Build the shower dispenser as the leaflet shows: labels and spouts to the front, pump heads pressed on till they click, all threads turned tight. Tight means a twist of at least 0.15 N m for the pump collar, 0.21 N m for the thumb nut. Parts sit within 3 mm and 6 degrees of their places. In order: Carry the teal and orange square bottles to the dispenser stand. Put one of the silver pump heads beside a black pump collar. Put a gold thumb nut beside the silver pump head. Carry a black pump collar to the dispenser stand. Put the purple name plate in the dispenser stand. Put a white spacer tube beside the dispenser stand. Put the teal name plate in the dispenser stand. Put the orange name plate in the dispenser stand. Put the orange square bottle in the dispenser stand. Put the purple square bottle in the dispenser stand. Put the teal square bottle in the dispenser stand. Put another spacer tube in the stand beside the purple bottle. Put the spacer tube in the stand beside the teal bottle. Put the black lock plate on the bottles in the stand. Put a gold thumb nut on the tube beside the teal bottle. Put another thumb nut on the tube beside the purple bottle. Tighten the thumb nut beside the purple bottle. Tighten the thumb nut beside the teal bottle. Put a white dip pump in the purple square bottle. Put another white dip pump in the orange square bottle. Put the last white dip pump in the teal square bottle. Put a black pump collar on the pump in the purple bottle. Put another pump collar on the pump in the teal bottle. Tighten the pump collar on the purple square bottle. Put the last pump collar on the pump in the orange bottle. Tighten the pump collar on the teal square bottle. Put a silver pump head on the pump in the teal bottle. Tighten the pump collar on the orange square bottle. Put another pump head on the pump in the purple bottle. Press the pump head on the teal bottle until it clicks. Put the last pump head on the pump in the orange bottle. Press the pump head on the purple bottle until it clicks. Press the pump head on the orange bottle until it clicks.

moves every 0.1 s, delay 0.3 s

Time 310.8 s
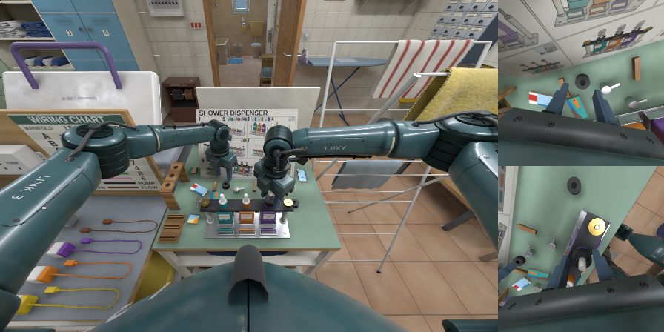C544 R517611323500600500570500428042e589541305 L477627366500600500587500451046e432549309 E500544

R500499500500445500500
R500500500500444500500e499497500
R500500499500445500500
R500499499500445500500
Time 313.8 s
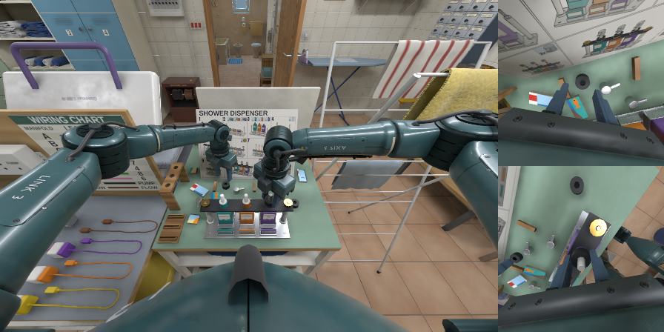C544 R518611323500600500558500419033e590541305 L477627366500600500587500451046e432549309 E500544

R500500501500555500500
R500500501500556500500
R500500500501556500500
R500500500501555500500
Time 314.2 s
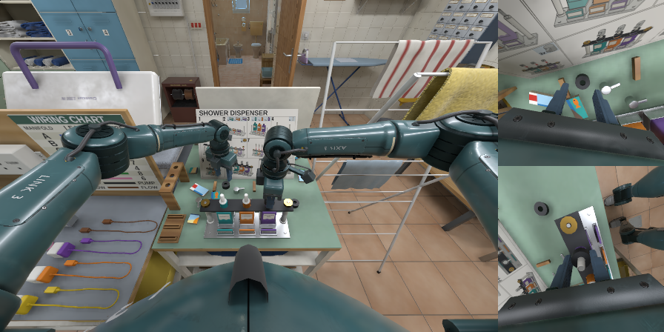C544 R517611323500600500479500402033e590541305 L477627366500600500587500451046e432549309 E500544

R500500501500555500500e500501500
R500500501500556500500
R500501500500556500500
R500501500500555500500
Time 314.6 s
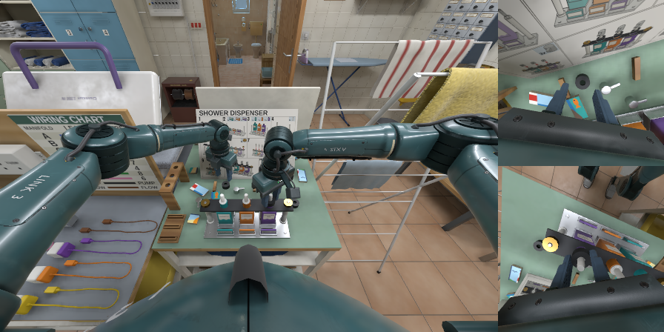C544 R517611323500600500413500450033e590543305 L477627366500600500587500451046e432549309 E500544

R501501500500555500500e499501500
R501501500500555500500 L500500500
R500501500500556500500
R500501501500556499500
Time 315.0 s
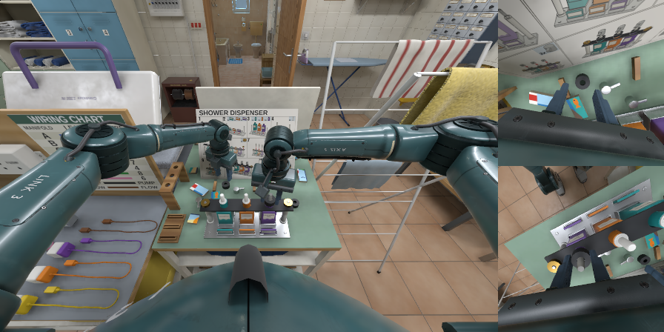C544 R517611323500600500402500521033e590543305 L477626366500600500587500451046e432549309 E500544

R500501501499555500500
R500501500500543500500e501499500
R500500500500521500500
hold
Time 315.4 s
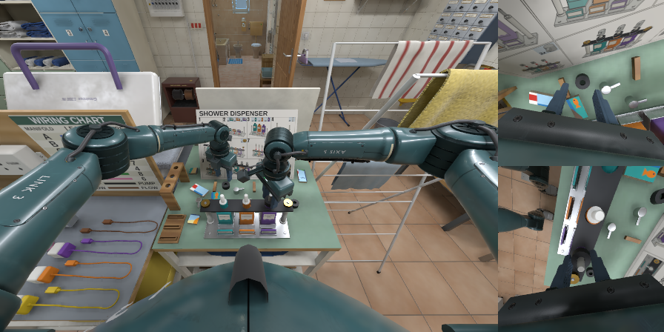C544 R517611323500600500459500591033e590545305 L477627366500600500587500451046e432549309 E500544

hold
R500500500500500500500
hold
R500500500500500500510
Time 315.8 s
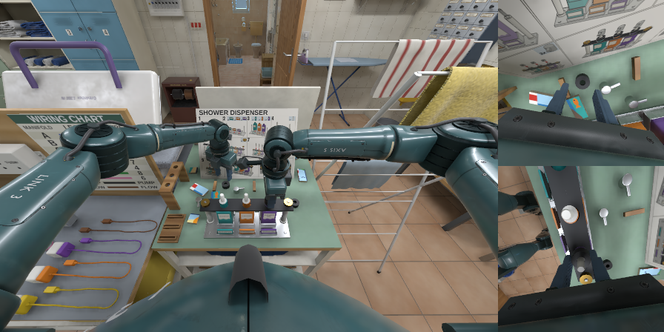C544 R517610323500600500497500600033e590544305 L477626366500600500587500451046e432549309 E500544

R500500500500500500509
hold
hold
R500500500500487500500 L501508500
R500500500500465500500 L504523500
